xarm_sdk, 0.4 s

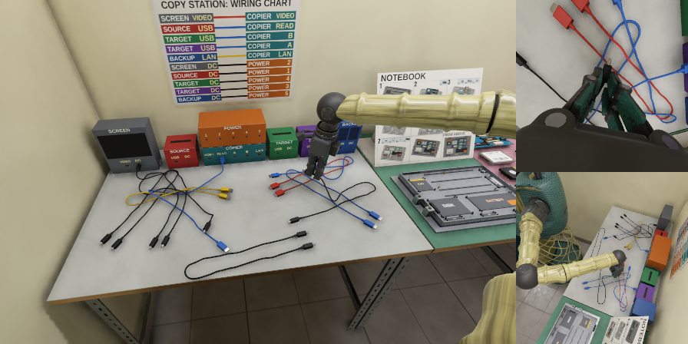R 683 -412 872, 5 5 -100, 64 -77 -1, 11. Base. Head -18 40. Camera 131 -28 1412, 73 -24 -64, -31 -95 0
arm.set_servo_cartesian([683.5, -411.6, 871.6, -179.5, -4.0, 39.9])
arm.set_gripper_position(84)
base.move(0.0, 0.0, 0.0)
head.move(-18.3, 40.0)

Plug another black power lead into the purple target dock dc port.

arm.set_servo_cartesian([736.1, -481.7, 866.4, -180.1, -4.0, 3.9])
arm.set_gripper_position(63)
base.move(0.1, 0.0, 0.0)
